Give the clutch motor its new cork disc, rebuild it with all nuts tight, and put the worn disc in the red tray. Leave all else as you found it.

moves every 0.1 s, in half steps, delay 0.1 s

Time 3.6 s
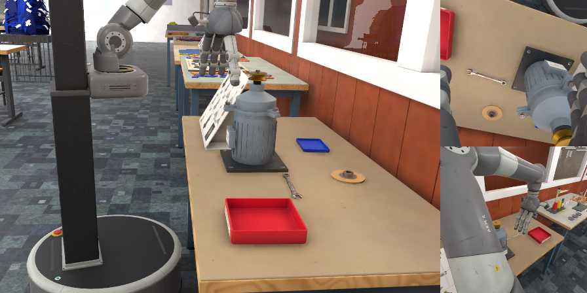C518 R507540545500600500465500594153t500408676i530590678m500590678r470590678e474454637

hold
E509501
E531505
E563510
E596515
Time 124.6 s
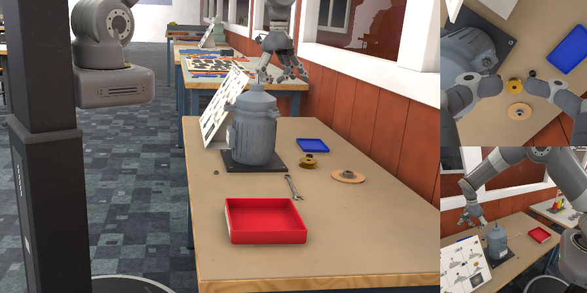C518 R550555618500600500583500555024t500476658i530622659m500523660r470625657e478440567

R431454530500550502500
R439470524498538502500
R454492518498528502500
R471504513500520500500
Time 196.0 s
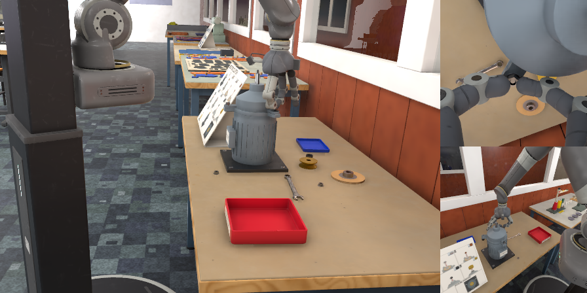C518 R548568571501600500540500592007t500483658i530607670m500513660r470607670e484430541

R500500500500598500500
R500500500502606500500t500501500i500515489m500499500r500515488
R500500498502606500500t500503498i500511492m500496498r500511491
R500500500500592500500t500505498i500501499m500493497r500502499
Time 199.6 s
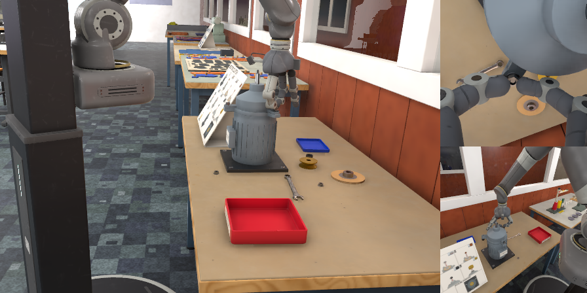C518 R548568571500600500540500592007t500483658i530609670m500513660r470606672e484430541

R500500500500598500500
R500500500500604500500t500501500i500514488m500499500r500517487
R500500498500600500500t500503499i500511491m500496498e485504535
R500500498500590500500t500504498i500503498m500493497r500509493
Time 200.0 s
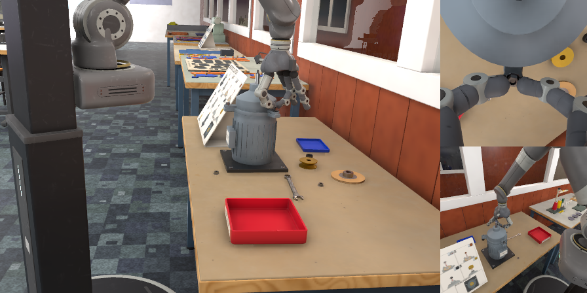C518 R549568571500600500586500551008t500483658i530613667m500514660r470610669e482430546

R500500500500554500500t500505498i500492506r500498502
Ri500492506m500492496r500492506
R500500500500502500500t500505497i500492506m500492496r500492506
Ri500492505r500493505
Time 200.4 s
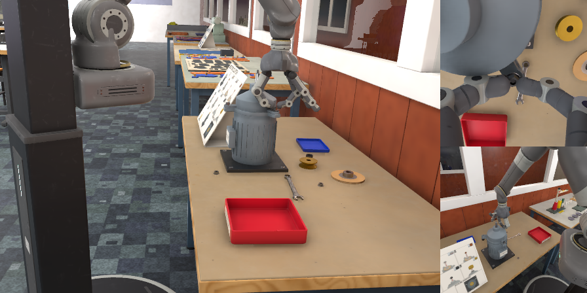C518 R549568570500600500600500510007t500484658i530613666m500513660r470617664e480431550

Ri500492505r500497502
R500500500500492500500
R500500500500460500500i500493504
R500500500500424500500i500493504
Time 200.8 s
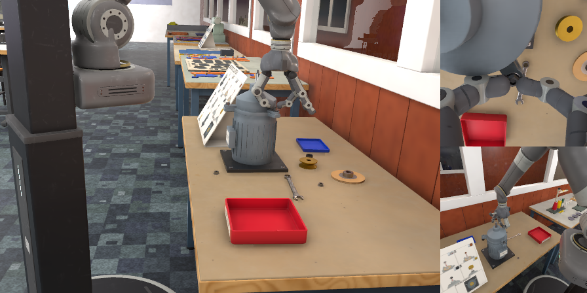C518 R549568570500600500599500512007t500484658i530605671m500513660r470606672e480431550

R500500500500404500500
R500500500500396500500
R500500500502394500500
R500500500502410500500t500504498i500499500m500494497r500502499
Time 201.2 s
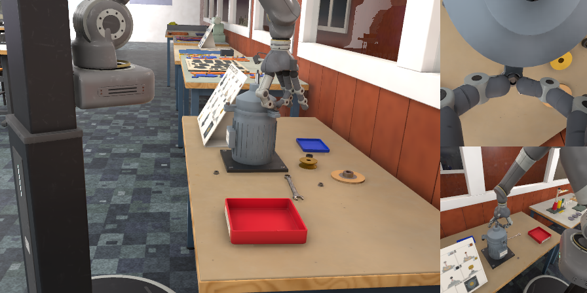C518 R549568571500600499570500572007t500484658i530599675m500513660r470605672e483430544

R500500500500486500500t500501499m500498499r500501500
R496502502500562502500t500499500i500497502m500502500
R494502503500596500500i500499501
R498500502500606500500t500501500i500525483m500499500r500516488
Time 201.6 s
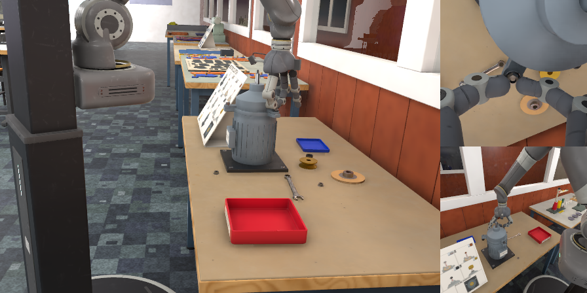C518 R549568570500600500559500581007t500483658i530599674m500513660r470606672e484430542

R502500500500608500500t500503498i500522485m500495498r500518486
R502500498500592500500t500504498i500513491m500494498r500513490
R500500498500516500500t500504498i500498501r500502498
R500500498500434500500t500505498i500492506m500494497r500497502
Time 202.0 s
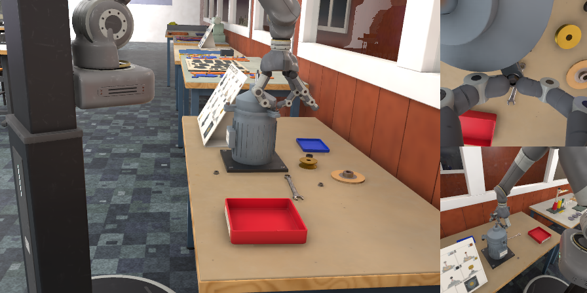C518 R549568571500600500597500523007t500483658i530619662m500513660r470618663e481431549

R500500498500398500500i500492506m500493497r500496503
R500500500500392500500t500505497i500492505m500492496r500496503
R500500500500394500500i500492505r500498502
R500500500500410500500t500504498i500495503m500494497
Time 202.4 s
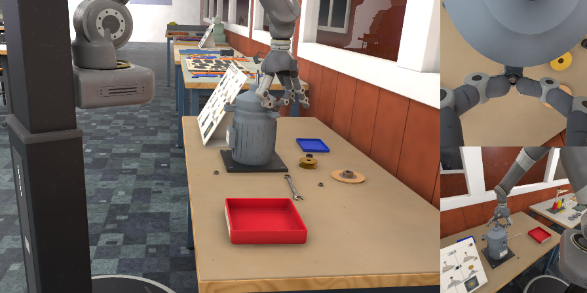C518 R548568571500600500570500572006t500484658i530610668m500513660r470611669e483430543

R500500500500484500500t500501499i500502499m500498499r500501499
R502500500500564500500t500499500m500501500r500502499
R500502500500598500500i500504498m500502500r500501500e485502535
R500500500500606500500t500501500i500516488m500499500r500514488
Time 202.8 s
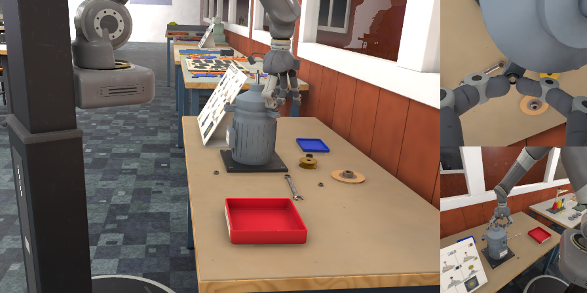C518 R549568570500600500559500581006t500484658i530608669m500513660r470610669e484430542

R500500500500608500500t500503498i500512491m500495498r500512491
R500500500500592498500t500504498i500505496m500494498r500507494
R500500500500514500500t500505498i500498502m500494497r500500499
R498500502500434500500i500493505m500493497r500493505
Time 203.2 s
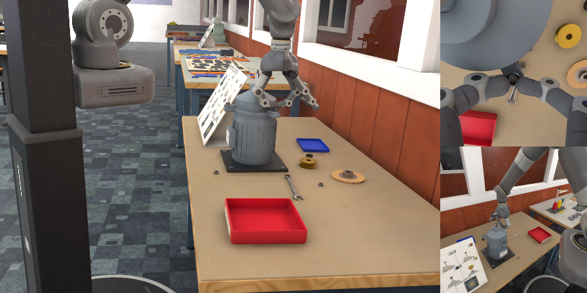C518 R549568570500600500597500523007t500483658i530621661m500514660r470619662e480431550

R500500500500398500500t500505497i500492506m500492496r500492506
R500500500500392500500i500492506r500492505
R500502500500394500500i500492505r500492505
R500502500500412500500t500504498i500495503m500494497r500495503
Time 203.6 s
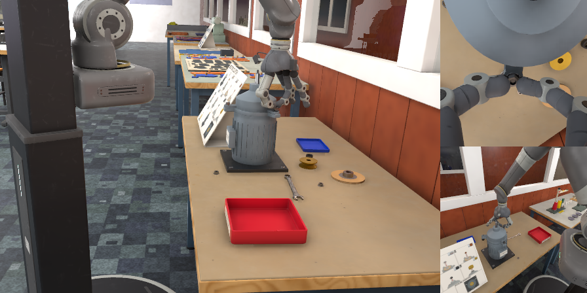C518 R549568571500600500576500565007t500484658i530614666m500513660r470613666e483430544

R500500500500486500500t500501499i500501499m500498499r500502499
R502502500500564500500t500499500i500505497m500501500r500505497
R500502500500598500500i500505497m500502500
R500500500500606500500t500501500i500514489m500499500r500514489
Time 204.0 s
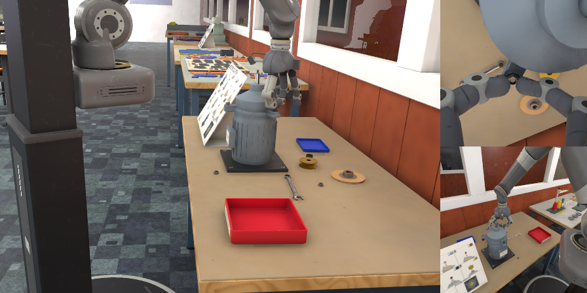C518 R549568571500600500551500586006t500484658i530609669m500513660r470609669e483430543

R500500500500608500500t500503498i500509492m500495498r500510492
R500500500500592500500t500504498i500502498r500503498
R500500500500516500500i500494504m500494497r500495504
R500500498500434500500t500504498i500493506m500494497r500493505
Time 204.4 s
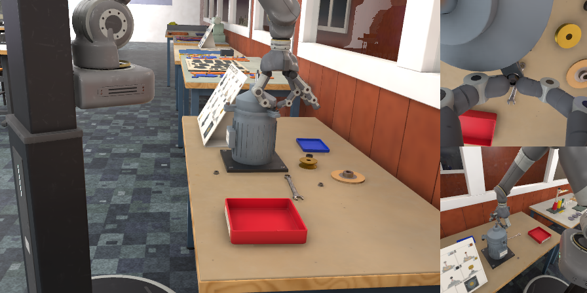C518 R549568571500600500597500523007t500483658i530620660m500514660r470621660e480431549

R500500498500398500500t500505498i500492506m500493497r500492506
R500500500500392500500i500492505m500492496r500492505
R500500500500394500500i500492505r500492505
R500500500502410500500t500504498m500494497r500495503
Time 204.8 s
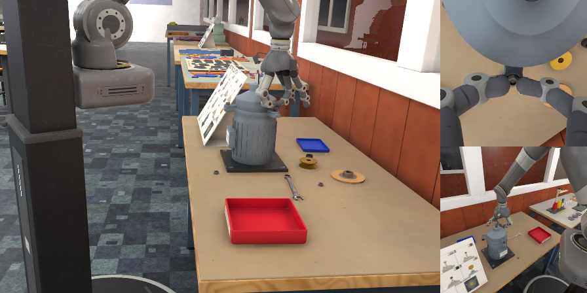C518 R548568571500600500570500572007t500483658i530611667m500513660r470612667e483430544

R502500500502484500500t500501499i500502499m500498499r500502499
R502500500500564500500t500499500i500505497m500501500r500505497
R500500500500598500500r500505497
R500500500500606500500t500501500i500515488m500499500r500515489
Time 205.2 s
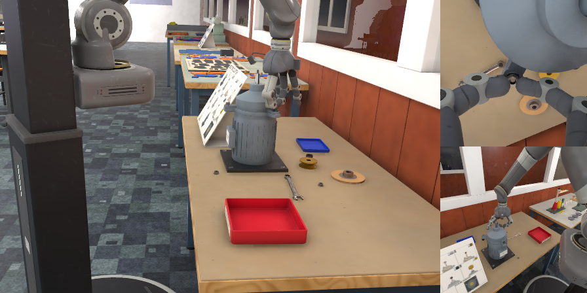C518 R549568571500600500551500586006t500484658i530608669m500513660r470609669e484430542

R500500498500608500500t500503498i500511492m500496498r500511492e482506538
R500500500500592500500t500505498i500501499m500493497r500501500
R498500502500514500500t500506497i500492506m500492496r500492506
R498500502500434500500i500492506r500492506
